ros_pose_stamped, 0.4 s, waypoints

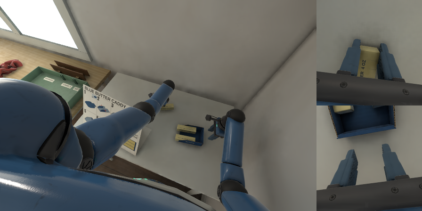R 534 -107 80, -5 20 -98, 97 23 0, 44. L 611 278 24, -14 26 -96, 88 48 0, 31. Base. Camera 96 31 861, 52 24 -82, 43 -90 0
right_pose: {position: {x: 0.5342, y: -0.1072, z: 0.0801}, orientation: {x: -0.619, y: -0.779, z: -0.063, w: 0.081}}
right_gripper: {position: 0.0444}
left_pose: {position: {x: 0.6115, y: 0.2783, z: 0.0242}, orientation: {x: -0.504, y: -0.850, z: -0.077, w: 0.128}}
left_gripper: {position: 0.0314}
base: {forward: 0.0000, left: 0.0000, turn_left: 0.000}

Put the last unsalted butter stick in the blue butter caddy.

right_pose: {position: {x: 0.5342, y: -0.1071, z: 0.0801}, orientation: {x: -0.619, y: -0.779, z: -0.063, w: 0.081}}
left_pose: {position: {x: 0.6107, y: 0.2724, z: 0.0614}, orientation: {x: -0.509, y: -0.848, z: -0.076, w: 0.126}}
left_gripper: {position: 0.0223}
base: {forward: 0.0000, left: 0.0002, turn_left: 0.000}
